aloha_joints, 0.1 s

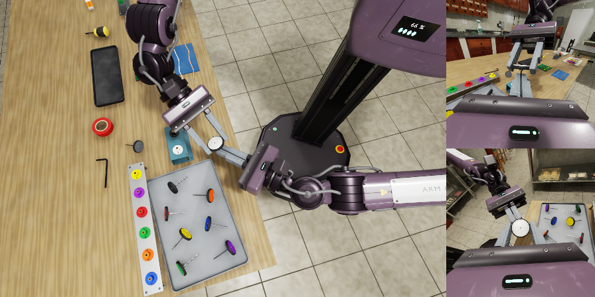R joints 96 105 -109 111 -41 42 55, 418 -340 202, 38 77 -51, 84 -51 -15, 39. L joints 65 1 -100 69 1 28 65, 422 -321 178, -17 -98 -10, -99 17 0, 3. Torso joints 744. Camera 618 -242 703, -36 -14 -92, -34 94 -1
[1.142, 0.009, -1.749, 1.207, 0.016, 0.486, 1.126, 0.02, 1.668, 1.829, -1.897, 1.929, -0.711, 0.739, 0.956, 0.35, 0.744]

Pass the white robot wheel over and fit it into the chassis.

[1.140, 0.010, -1.749, 1.206, 0.019, 0.489, 1.125, 0.17, 1.668, 1.828, -1.899, 1.927, -0.708, 0.743, 0.957, 0.26, 0.744]
